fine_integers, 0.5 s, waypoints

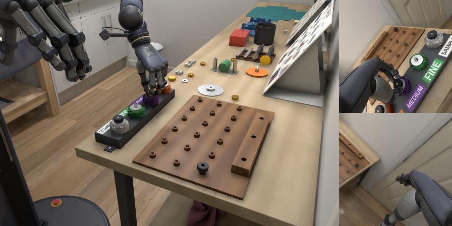R 439 -277 332, 0 0 -100, 100 0 0, 96, tips 15 -12 123, 21 106 124, 4 106 125, -13 107 122, -28 104 102. L 426 166 75, 0 1 -100, -82 57 1, 17, tips 16 -31 124, 24 -62 125, 6 -62 125, -10 -40 61, -21 -40 55. Base. Camera 703 -587 472, -24 83 -51, 96 27 -1
43906,-27684,33166,-22216,-22211,5,9600,1494,-1205,12306,2111,10565,12424,394,10633,12532,-1255,10669,12163,-2815,10436,10223,42579,16612,7458,-14539,27824,190,1667,1645,-3053,12382,2386,-6208,12506,594,-6232,12479,-981,-4026,6111,-2076,-3993,5534,0,0,0

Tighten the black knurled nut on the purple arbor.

43966,-27760,33131,-22218,-22214,-9,9600,1492,-1200,12307,2112,10562,12425,393,10631,12533,-1256,10666,12164,-2815,10434,10224,42644,16597,7434,-4367,31140,135,166,1630,-5633,11387,2146,-4897,12006,558,-4997,11961,-980,-4074,5788,-2088,-4007,5253,-3,-1,3
